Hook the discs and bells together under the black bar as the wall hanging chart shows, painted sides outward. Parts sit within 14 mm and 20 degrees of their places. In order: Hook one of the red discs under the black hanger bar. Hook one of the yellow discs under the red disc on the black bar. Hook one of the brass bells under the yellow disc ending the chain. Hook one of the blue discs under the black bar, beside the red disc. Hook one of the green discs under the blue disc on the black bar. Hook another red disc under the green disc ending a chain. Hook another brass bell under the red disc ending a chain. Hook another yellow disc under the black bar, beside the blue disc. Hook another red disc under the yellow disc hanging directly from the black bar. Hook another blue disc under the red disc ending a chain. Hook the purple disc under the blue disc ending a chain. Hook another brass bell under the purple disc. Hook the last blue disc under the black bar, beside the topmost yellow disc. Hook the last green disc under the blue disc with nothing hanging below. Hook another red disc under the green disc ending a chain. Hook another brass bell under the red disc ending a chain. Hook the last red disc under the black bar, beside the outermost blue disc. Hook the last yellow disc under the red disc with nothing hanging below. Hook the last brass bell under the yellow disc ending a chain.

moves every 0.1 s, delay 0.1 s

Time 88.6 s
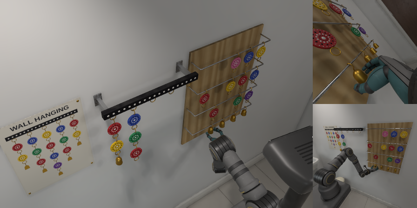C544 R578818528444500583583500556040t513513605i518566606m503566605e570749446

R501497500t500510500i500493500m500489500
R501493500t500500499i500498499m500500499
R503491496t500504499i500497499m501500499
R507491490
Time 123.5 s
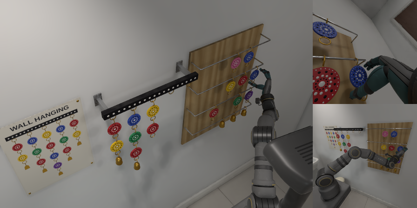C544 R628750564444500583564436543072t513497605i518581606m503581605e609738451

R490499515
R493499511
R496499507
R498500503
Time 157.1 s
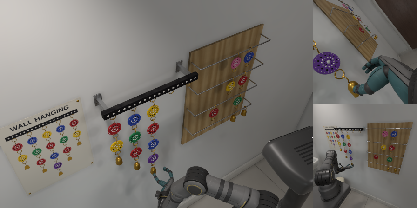C544 R511825469444500583583500556053t512506605i518572606m503571606e543755414

R547454530m500505499
R546454530
R546454530
R546454530501501499500
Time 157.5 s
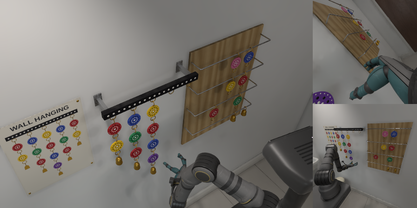C544 R525810479444500583583500556073t512497605i518582606m503581605e551738417

R547454530502501497500
R546454530504501495500
R546454530505501494500
R546454530505501492500
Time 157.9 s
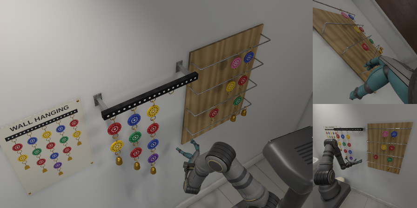C544 R541795489445500583583496555073t512497605i518582606m503581605e562724418

R546454530505500492500
R546454530506500491500
R546455529507500491500
R546455530507500490500
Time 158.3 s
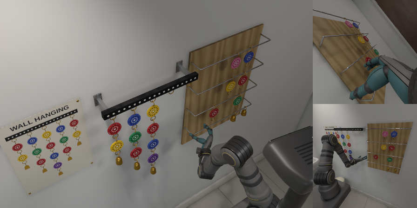C544 R556779499445500583582485555073t512497605i518582606m503581605e575715416

R546454529507500490500
R546454530507500490500
R547454529507500489500
R546454530507500489500
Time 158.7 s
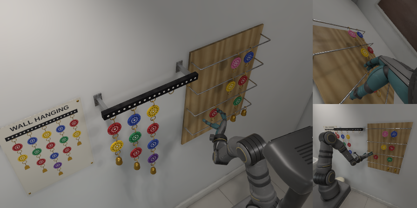C544 R572762510445500583579470553073t512497605i518582606m503581605e588709414

R546454530507500489500
R546454530507500490500
R546454529507500490500
R546454529507500490500
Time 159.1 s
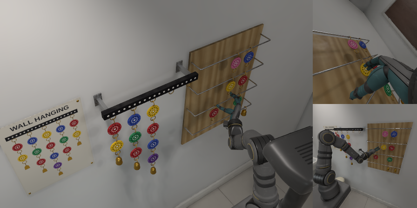C544 R588747520444500583575456550073t512497605i518582606m503581605e595707413

R546454530506500490500
R545455531506500491500
R543455533505500491500
R537458535505500492500
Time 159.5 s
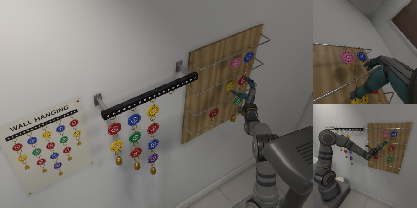C544 R601733529444500583570446547073t512497605i518582606m503581605e596708415

R531462535505501493500
R523469533504501495500e496515527
R516475529
R510482522502500498500
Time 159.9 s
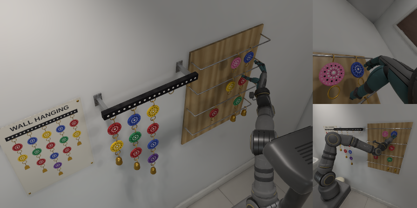C544 R613719542444500583564437543073t512497605i518582606m503581605e596713425

R506487516
R503493509
hold
hold
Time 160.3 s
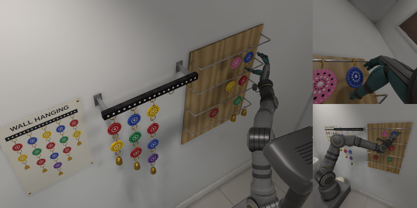C544 R615715547444500583563435543073t512497605i518582606m503581605e596715429

R500500500
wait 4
R499500501
hold
hold
R496500505
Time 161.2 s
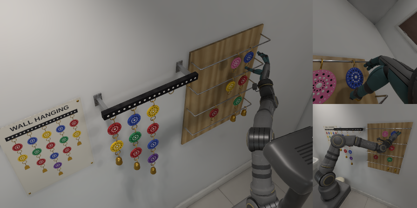C544 R615715547444500583563435542073t512497605i518582606m503581605e596715429

R493500510
R489499516
R486499520
R486499522
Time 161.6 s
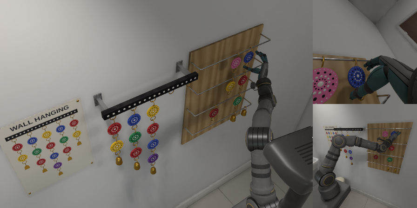C544 R612715551444500583563435542073t512497605i518582606m503581605e595717432

R486499520
R489499516
R492499511
R496499507
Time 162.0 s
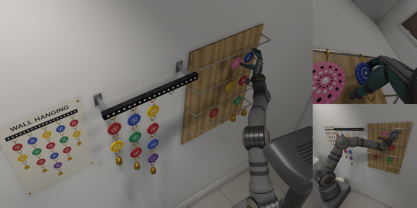C544 R608715556444500583563435543073t512497605i518582606m503581605e594720435

hold
hold
hold
R501500500t500501499i499499499m501497500
R502500500t500507499i499493499m501491500
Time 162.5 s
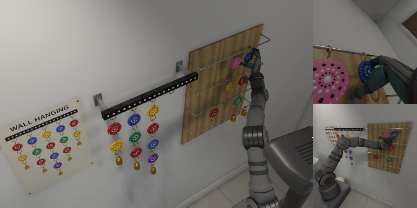C544 R607714558444500583563435542073t512497605i518582606m503581605e594721436

Rt500511500i500489500m500488501
R501499500t500512500i500488500m500488500
R500495499t500512500i500487500m500488500
R501491498t500511500i500488500m500487500
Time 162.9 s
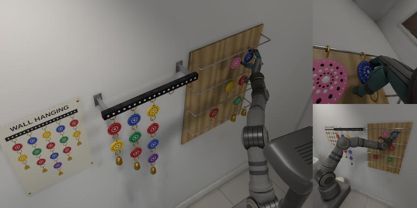C544 R608714558444500583563435542046t512509605i518568605m503567605e594721436

R504491493t500511500i500488500m500488500
R509493487t501500500i500499500m500501500
R514496479t501501500m500504500
R518497471m500505499
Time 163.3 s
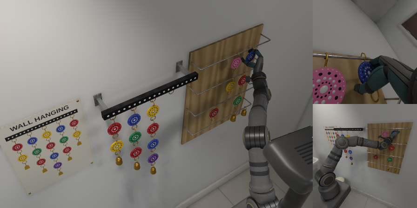C544 R610712555444500583563435542038t512511605i518564606m503559606e595719434

R518499462t501503500
R512501456i500498500
R491503454
R468505456
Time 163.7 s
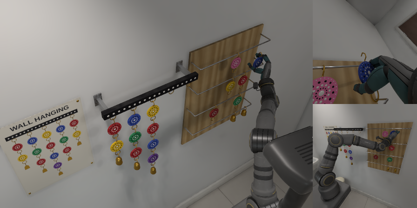C544 R615712543445500583564435542040t513512605i518565605m503563605e597713425

R450507459
R443508461
R441508462
R440508462
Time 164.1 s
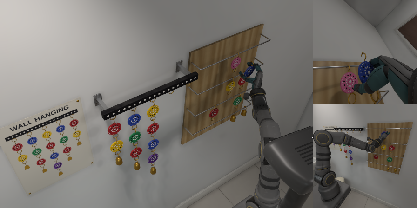C544 R600714529445499583564435542040t513512605i518565605m503563605e600706409

R439508462
R439508462
R439508462
R440508462
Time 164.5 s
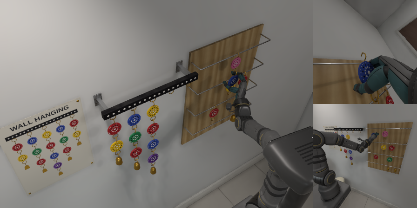C544 R581716515445499583564435542040t513512605i518565605m503563605e606704398

R440508462
R441508462
R441508462
R441507463
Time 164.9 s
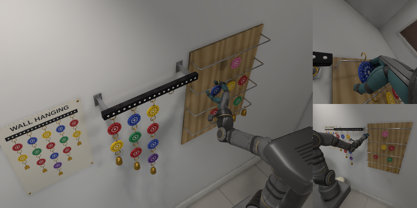C544 R561719502445499583564435542040t513512605i518565605m503563605e608704394

R441508463
R441507464
R444507468
R447506474
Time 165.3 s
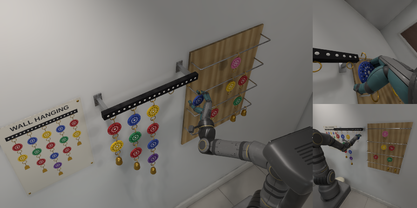C544 R541721489445500583564435542040t513512605i518565605m503563605e604704395

R454505481
R461504486t499502500
R471502491
R480501494
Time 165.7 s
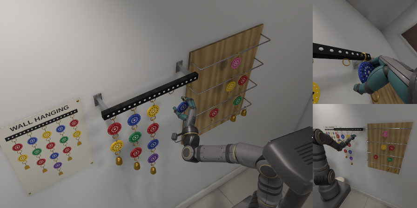C544 R525723482445500583564435542040t512512605i518565605m503563605e595705398

R489501498
hold
hold
hold
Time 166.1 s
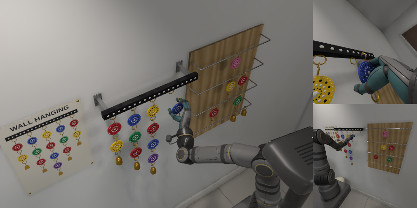C544 R522724481445500583564435542040t512512605i518565605m503563605e593705399

hold
hold
hold
R502499501
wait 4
R497500507498500501500t501502500
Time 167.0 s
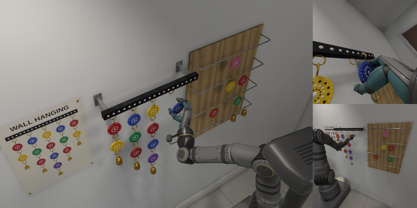C544 R522723481444500583564435542040t512512605i518565605m503563605e593705399

R493499512496500501500
R489499518495501501500
R486498521496501501500
R486499521497501501500
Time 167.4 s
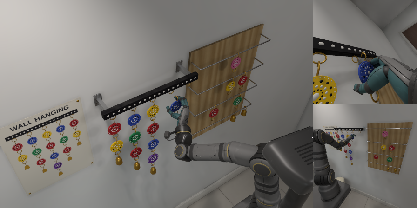C544 R519723486445503583565438545040t512512605i518565605m503563605e590706401

R488500519
R492502515
R495505511
R498507506
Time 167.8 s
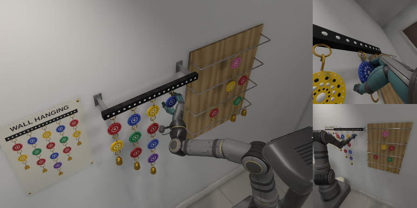C544 R516724491445504584565439545040t512512605i518565605m503563605e586707404

R499507503
R500506501
hold
R501501500
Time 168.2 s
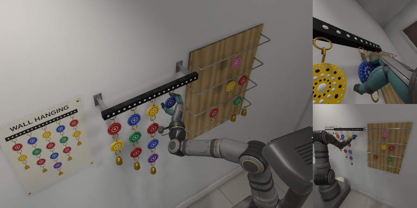C544 R515726492445504584565439545040t512512605i518565605m503563605e585708404

hold
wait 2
Rt500501500i500499500
R500501501t501500500i500499500
Rt500499500i500501500m500501500
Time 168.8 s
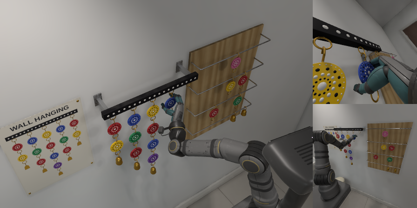C544 R515726491445504584565439545040t512511605i518565605m503563605e585708404

Rt500498500i500502500m500502500
R501500501t500497500i500503500m500503500
R502500500t500497500i500503500m500504500
R505500495t500492500i500510500m500510500
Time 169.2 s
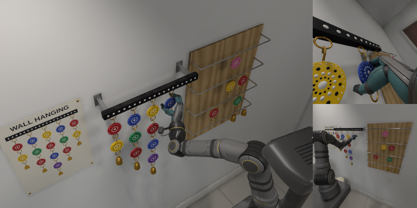C544 R515726491445504584565439545045t513509605i518568605m503565605e585708404

R510499488t500488500i500513500m500515501
R517499478i500512500m500514501
R524500472i500506500
R533506477
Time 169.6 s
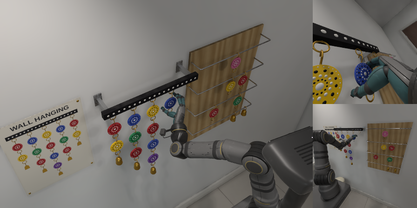C544 R519726487445504584565439545070t513498605i518581606m503580606e590706401

R541513489
R547521507
R550527522
R551531531
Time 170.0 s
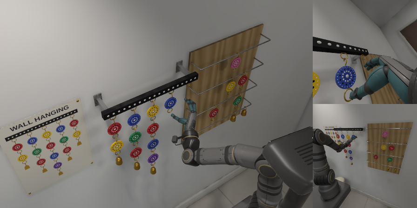C544 R532731484445503583565439545073t513497605i518582606m503582606e597704398

R552532534500500500500
R552532534
R553532534
R552532534500500500500
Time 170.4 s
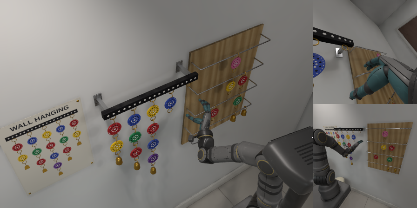C544 R549741495445503583565439545073t513497605i518582606m503582606e596705402

R552533534501500500500e481508528
R552533534
R552532534501500499500
R552532534
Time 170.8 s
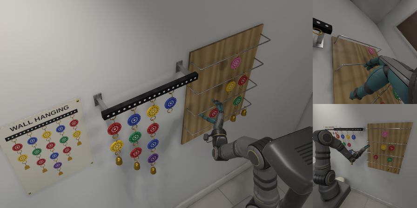C544 R564751505445502583565438545073t513497605i518582606m503582606e591707409

R552532534501500499500
R552532534
R552532534501500500500
R553532534
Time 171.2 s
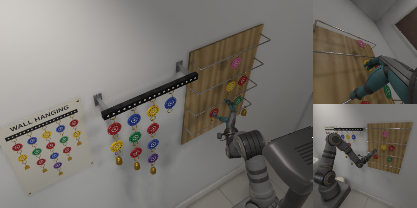C544 R581761516444502583564437544073t513497605i518582606m503582606e586715424

R552532534501501500500
R551532535
R549532536501500499500
R543530537
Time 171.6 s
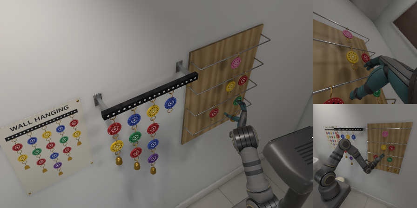C544 R598772528444501583564436543073t513497605i518582606m503582606e587727440

R536527537
R527521534
R520517530500501500500
R513511523
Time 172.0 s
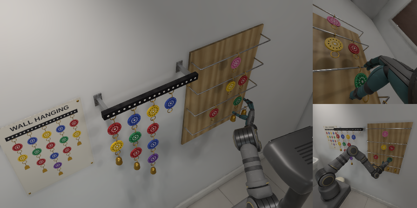C544 R612782542444501583563436543073t513497605i518582606m503582606e594743453

R508507517
R504503510
hold
hold
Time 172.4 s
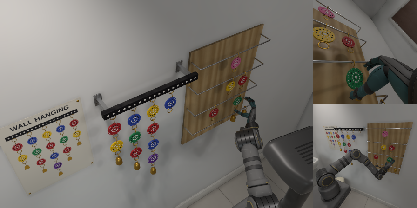C544 R615785547444500583563436543073t513497605i518582606m503582606e596747454

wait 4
R499499499
hold
hold
hold
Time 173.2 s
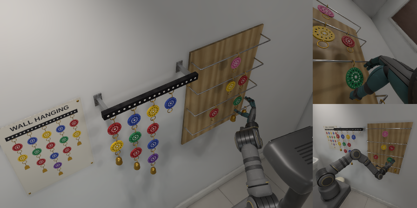C544 R615785547444501583563436543073t513497605i518582606m503582606e596747454

hold
R497500505e496504501
R493500510
R489499516
R486500520
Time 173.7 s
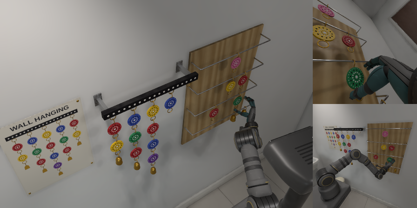C544 R614785549444500583563436543073t513497605i518582606m503582606e595748455

R486499521
R487499520
R490499516
R493499511
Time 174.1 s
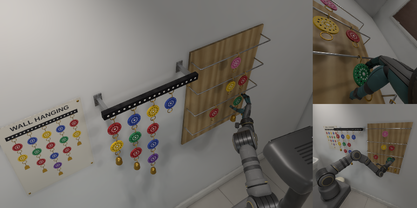C544 R609785556444500583563436543073t513497605i518582606m503582606e594751456

R496500506
R498500503
hold
hold
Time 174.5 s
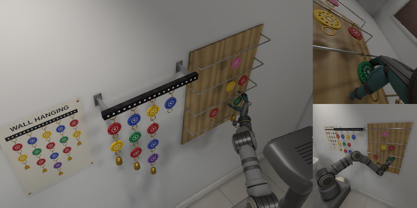C544 R608784558444500583563436543073t513497605i518582606m503582606e594752456

hold
Rt500505500i500496500m500495500
Rt500511500i500490500m500490500
Rt500511500i500490500m500489500
Rt500511500i500490500m500489500
Rt500511500i500490500m500488500
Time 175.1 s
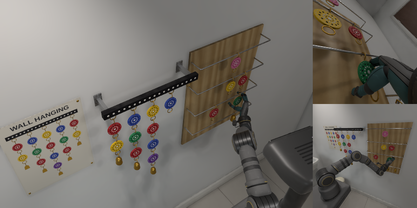C544 R608784558444501583563436543053t513506605i518572606m503572606e594752456

Rt500510500i500489500m500488500
Rt500502500i500498500m500487500
Ri500499499m500500499
Rt500502499i500498499
